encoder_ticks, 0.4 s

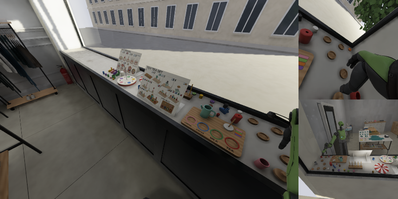R joints 41 36 84 -102 25, 565 -500 143, -16 -14 -98, 67 -74 0, 65, tips 15 7 124, 23 87 125, 6 87 125, -10 40 66. Torso joints 749. Base. Camera 130 27 599, 73 26 -63, 34 -94 0
2518,2457,3004,890,2333,65,15,7,124,23,87,125,6,87,125,-10,40,66,749,0,0,2048

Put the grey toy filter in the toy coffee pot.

2525,2451,2987,901,2330,65,15,7,124,23,86,125,7,87,125,-10,40,65,749,31,-1,2010
